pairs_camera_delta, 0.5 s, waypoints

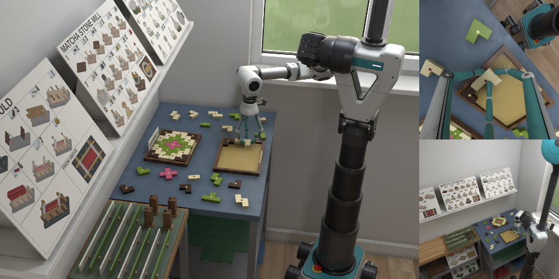R 168 5 2329, -1 83 56, 8 56 -83, 27, tips 0 -20 199, 17 10 199, -17 10 199. Base. Camera 2198, 0 -83 -55

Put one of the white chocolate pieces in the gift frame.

position x=+1 y=-6 z=-4 grip=+9 thumb thumb_x=+0 thumb_y=-5 thumb_z=+0 index index_x=+5 index_y=+3 index_z=+0 middle middle_x=-5 middle_y=+2 middle_z=+0 | base forward=+0 left=+0 turn_left=+0.0
